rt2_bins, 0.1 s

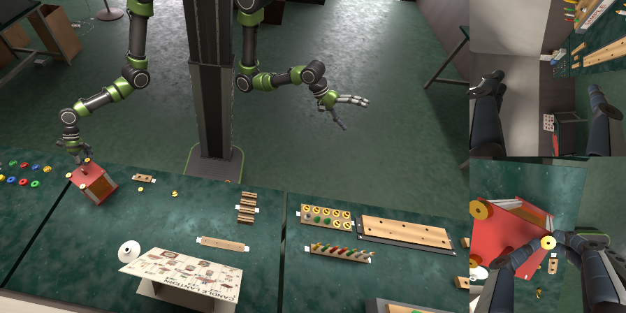R 513 -509 185, 0 0 -100, -99 -13 0, 18, tips 0 -19 146, 12 16 147, -12 17 146. L 340 663 512, 49 86 -14, -8 -12 -99, 126, tips 0 75 145, 12 -74 147, -12 -74 147. Base. Camera 1081 280 1176, -58 -6 -81, -14 99 3

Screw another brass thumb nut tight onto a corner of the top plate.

0 128 128 128 128 129 169 210 128 127 128 128 129 128 128 130 128 128 128 128 128 128 128 0 128 128 128 128 128 128 128 128 128 128 128 128
